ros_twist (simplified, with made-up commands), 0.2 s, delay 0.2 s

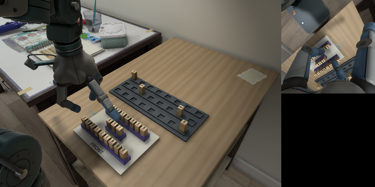R 427 11 118, 1 0 -100, 99 11 1, 37, tips 0 -28 158, 124 0 138, 0 28 158, -124 0 138. Base. Camera 236 -398 499, 54 53 -65, 68 -73 -3

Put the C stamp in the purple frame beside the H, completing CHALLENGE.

twist: {linear: {x: 0.137, y: -0.090, z: 0.114}, angular: {x: 0.00, y: -0.01, z: 1.15}}
gripper: {position: 0.037}
thumb: {thumb_x: 0.000, thumb_y: 0.000, thumb_z: 0.000}
index: {index_x: 0.000, index_y: 0.000, index_z: 0.000}
middle: {middle_x: 0.000, middle_y: 0.000, middle_z: 0.000}
ring: {ring_x: 0.000, ring_y: 0.000, ring_z: 0.000}
cmd_vel: {linear: {x: 0.000, y: 0.000}, angular: {z: 0.00}}
